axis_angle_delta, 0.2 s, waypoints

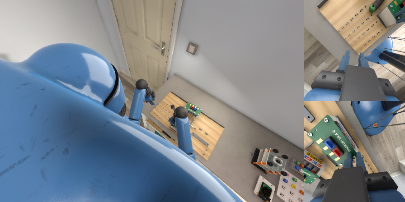R 361 64 95, 0 0 -100, -92 38 0, 15. L 377 293 155, 20 -26 -95, -78 -62 0, 30. Base. Camera 79 43 874, 36 32 -88, 66 -75 0

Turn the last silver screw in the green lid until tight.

right position: -0.1 0.1 0.0; rotation: 0.00 0.00 1.00 29.0
left position: 0.0 0.0 0.0
base: 0.0 0.0 0.0
